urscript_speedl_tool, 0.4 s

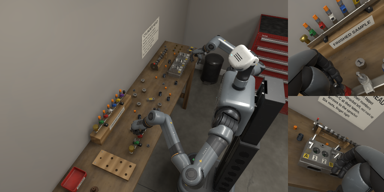R 412 1034 1433, -1 100 -1, -71 0 70, 36, tips 17 21 123, 26 73 125, 6 73 124, -13 40 66. L -35 1094 784, 1 100 0, 97 0 -25, 9, tips 17 -32 124, 25 -59 125, 6 -57 124, -14 -43 56. Base. Camera 1194, 0 71 71, 100 0 0

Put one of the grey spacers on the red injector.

speedl(in_tool([0.000, 0.000, 0.000, 0.00, 0.00, 0.00]), a=5) # right
rq_move(159) # right
set_thumb([0.000, 0.000, 0.000]) # right
set_index([0.000, 0.000, 0.000]) # right
set_middle([0.000, 0.000, 0.000]) # right
set_ring([0.000, 0.000, 0.000]) # right
speedl(in_tool([0.000, 0.000, -0.010, 0.00, 0.00, 0.01]), a=5) # left
rq_move(214) # left
set_thumb([-0.002, 0.021, 0.005]) # left
set_index([0.002, -0.017, 0.003]) # left
set_middle([0.000, -0.014, 0.003]) # left
set_ring([0.000, 0.000, 0.000]) # left
set_base([0.000, 0.000, 0.000])
